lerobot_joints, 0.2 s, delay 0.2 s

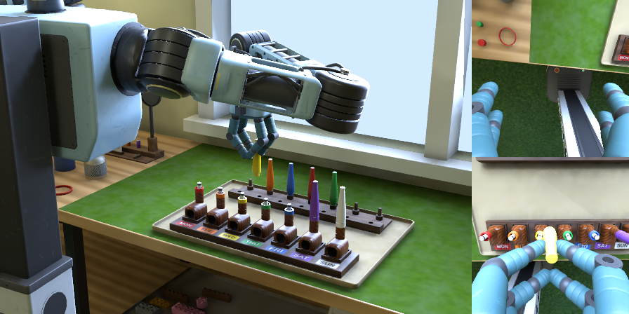R joints 58 63 -60 127 -102 99 -26, 384 -227 980, 1 -1 -100, -9 -100 1, 6, tips 19 -11 130, 19 12 130, -19 4 128, -19 -6 128. L joints 94 61 -76 136 -76 101 -14, 323 182 1087, 0 0 -100, 0 -100 0, 112, tips 19 66 131, 19 -66 131, -19 -66 131, -19 66 131. Torso joints 738. Base. Camera -828 -816 1439, 84 43 -33, 46 -89 -1
{"right_j1.pos": 57.6, "right_j2.pos": 63.1, "right_j3.pos": -59.9, "right_j4.pos": 126.8, "right_j5.pos": -101.8, "right_j6.pos": 99.0, "right_j7.pos": -25.7, "right_grip.pos": 6, "right_thumb_x.pos": 18.7, "right_thumb_y.pos": -10.6, "right_thumb_z.pos": 129.7, "right_index_x.pos": 18.6, "right_index_y.pos": 11.8, "right_index_z.pos": 130.0, "right_middle_x.pos": -18.6, "right_middle_y.pos": 4.5, "right_middle_z.pos": 127.7, "right_ring_x.pos": -18.6, "right_ring_y.pos": -5.9, "right_ring_z.pos": 127.7, "left_j1.pos": 94.3, "left_j2.pos": 61.5, "left_j3.pos": -76.0, "left_j4.pos": 136.3, "left_j5.pos": -75.5, "left_j6.pos": 100.8, "left_j7.pos": -13.6, "left_grip.pos": 100, "left_thumb_x.pos": 18.6, "left_thumb_y.pos": 66.1, "left_thumb_z.pos": 131.0, "left_index_x.pos": 18.6, "left_index_y.pos": -66.1, "left_index_z.pos": 131.1, "left_middle_x.pos": -18.6, "left_middle_y.pos": -66.1, "left_middle_z.pos": 131.1, "left_ring_x.pos": -18.6, "left_ring_y.pos": 66.1, "left_ring_z.pos": 131.0, "t1.pos": 738.2, "forward.pos": 0.0, "left.pos": 0.0, "turn_left.pos": 0.0}

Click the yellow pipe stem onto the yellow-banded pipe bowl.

{"right_j1.pos": 54.1, "right_j2.pos": 62.2, "right_j3.pos": -62.5, "right_j4.pos": 132.8, "right_j5.pos": -105.3, "right_j6.pos": 97.1, "right_j7.pos": -19.0, "right_grip.pos": 0, "right_thumb_x.pos": 18.7, "right_thumb_y.pos": 6.7, "right_thumb_z.pos": 120.9, "right_index_x.pos": 18.6, "right_index_y.pos": -15.1, "right_index_z.pos": 114.1, "right_middle_x.pos": -18.6, "right_middle_y.pos": -15.0, "right_middle_z.pos": 114.9, "right_ring_x.pos": -18.6, "right_ring_y.pos": 13.3, "right_ring_z.pos": 116.1, "left_j1.pos": 94.3, "left_j2.pos": 61.5, "left_j3.pos": -76.0, "left_j4.pos": 136.2, "left_j5.pos": -75.6, "left_j6.pos": 100.7, "left_j7.pos": -13.7, "left_grip.pos": 100, "left_thumb_x.pos": 18.6, "left_thumb_y.pos": 66.1, "left_thumb_z.pos": 131.0, "left_index_x.pos": 18.6, "left_index_y.pos": -66.1, "left_index_z.pos": 131.1, "left_middle_x.pos": -18.6, "left_middle_y.pos": -66.1, "left_middle_z.pos": 131.1, "left_ring_x.pos": -18.6, "left_ring_y.pos": 66.1, "left_ring_z.pos": 131.0, "t1.pos": 738.2, "forward.pos": 0.0, "left.pos": 0.0, "turn_left.pos": 0.0}
